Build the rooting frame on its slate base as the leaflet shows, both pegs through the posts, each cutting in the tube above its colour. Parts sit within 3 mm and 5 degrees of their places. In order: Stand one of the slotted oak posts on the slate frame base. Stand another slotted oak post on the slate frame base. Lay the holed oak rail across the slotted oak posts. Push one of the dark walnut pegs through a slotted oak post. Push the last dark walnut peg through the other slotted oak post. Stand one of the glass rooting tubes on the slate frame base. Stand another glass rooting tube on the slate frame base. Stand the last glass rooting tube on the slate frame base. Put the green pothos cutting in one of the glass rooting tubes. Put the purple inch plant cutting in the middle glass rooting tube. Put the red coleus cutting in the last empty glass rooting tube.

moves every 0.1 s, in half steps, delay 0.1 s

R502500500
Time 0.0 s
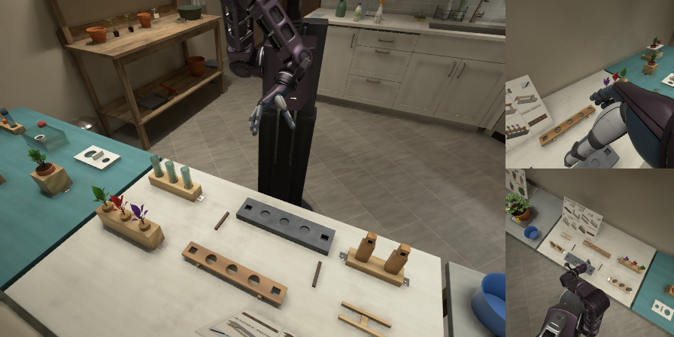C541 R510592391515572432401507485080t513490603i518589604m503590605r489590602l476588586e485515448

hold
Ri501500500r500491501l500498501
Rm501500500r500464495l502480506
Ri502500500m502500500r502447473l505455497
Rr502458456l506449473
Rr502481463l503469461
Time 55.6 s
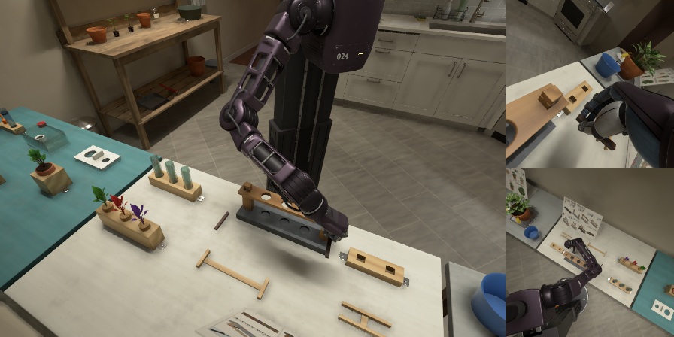C541 R549645350505600503596496472006t513531605i520549605m505548606r492535547l482535542e487593405

R538454581500516504500
R539482595502516504500
R539506597502512502500
R539522593
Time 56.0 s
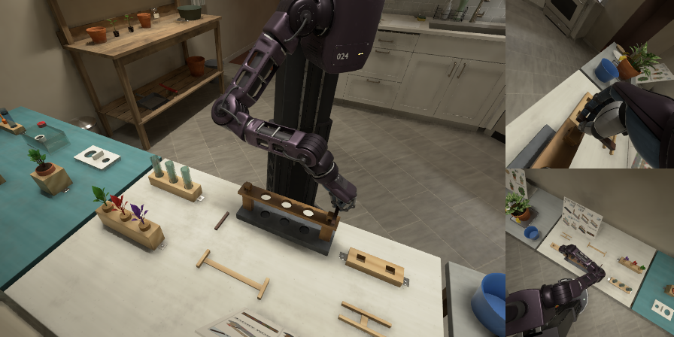C541 R556637368502600502592499461006t513531605i520549605m505548606r491536547l482535542e481592412

R534528583
R527528568500500500500
R517528541
R507528515
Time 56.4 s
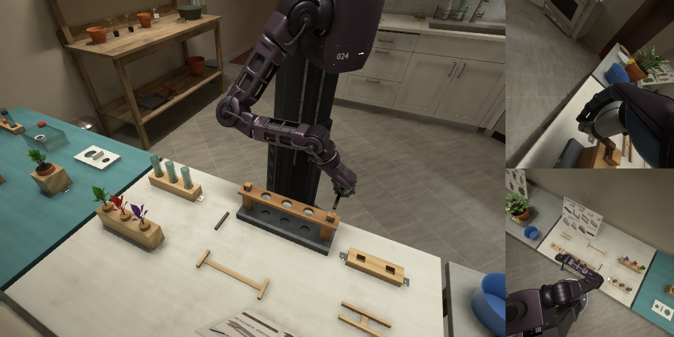C541 R562643384502600502592499460006t513531605i520549605m505548606r491536547l482535542e482598423

R496522494
R493516487
R497508490
R500504496
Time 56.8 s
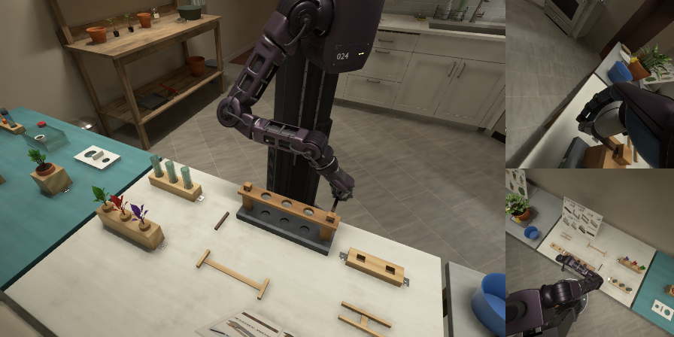C541 R561648383502600503592499460006t513531605i520549605m505548606r491536547l482535542e482599424

R502500500
hold
hold
R500502498
R500504498
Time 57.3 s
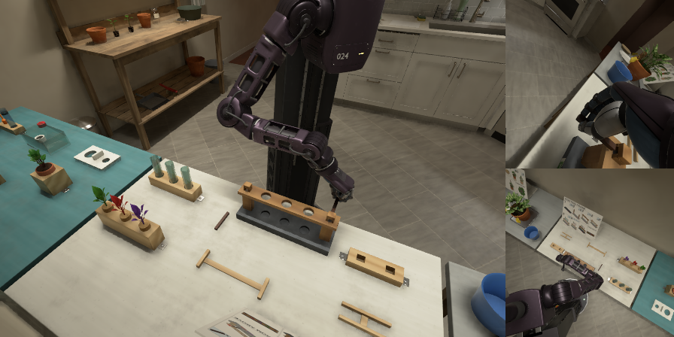C541 R561648383502600503592499460006t513531605i520549605m505548606r491536547l482535542e483599424

R498504498500498498500
R498504496
R498502494
R499500492
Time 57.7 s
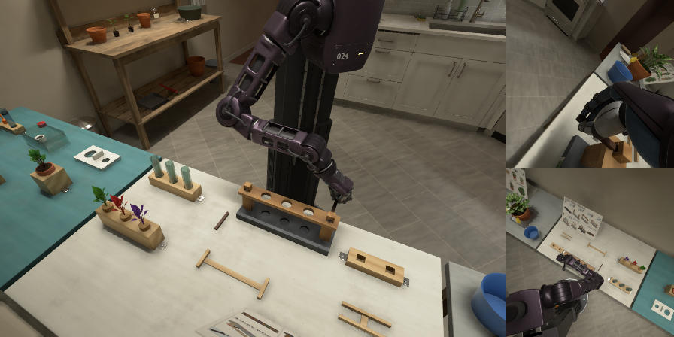C541 R561649382503600503592498461006t513531605i520549605m505548606r491536547l482535542e482598424

R497500492
R497500492
R497500490
R497500490
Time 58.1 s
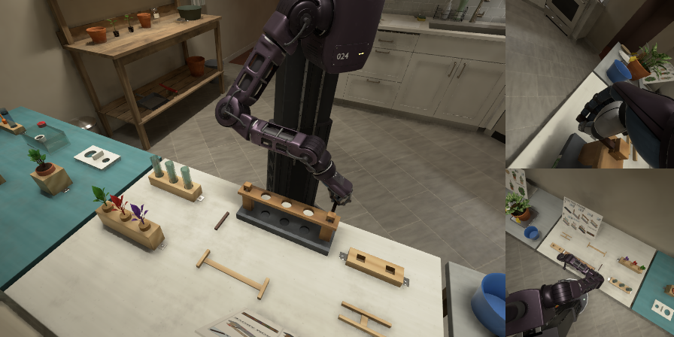C541 R560649380503600503592498461006t513531605i520549605m505548606r491536547l482535542e482598422

R497500490
R497500492
R497500492
R497500490
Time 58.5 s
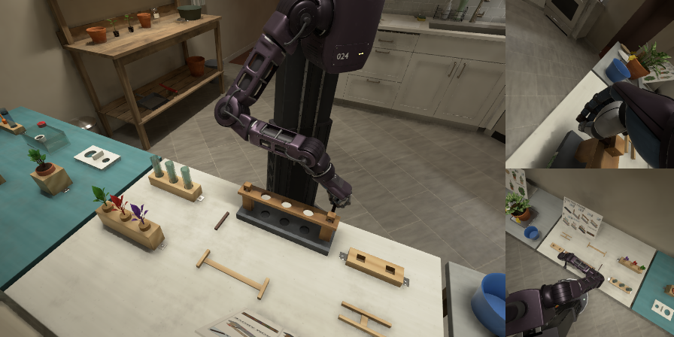C541 R559649378503600503592498461006t513531605i520549605m505548606r491536547l482535542e481597421

R497500490
R497500492
R497498492
R497498492
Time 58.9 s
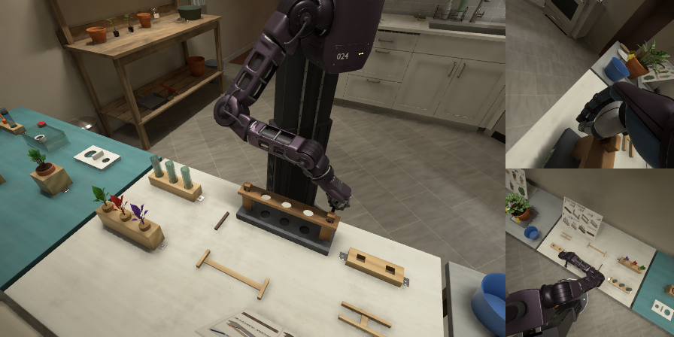C541 R557649376503600503592498461006t513531605i520549605m505548606r491536547l482535542e481596420

R497500490
R497500490
R497500492
R497500492
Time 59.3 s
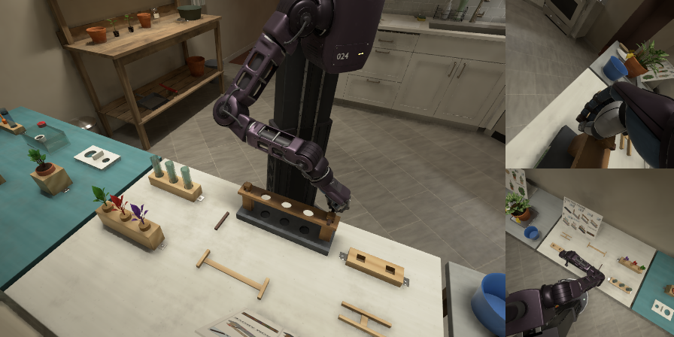C541 R556649373503600503592498461006t513531605i520549605m505548606r491536547l482535542e481596419

R497500492
R497500492
R497500490
R497500490
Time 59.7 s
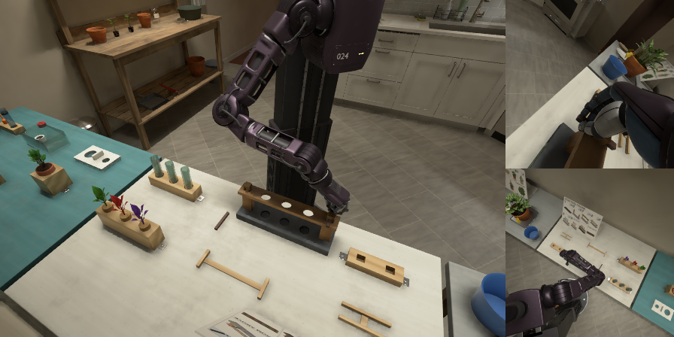C541 R555649371503600503592498461005t513531605i520549605m505548606r491536547l482535542e480595418

hold
R502502502
hold
hold
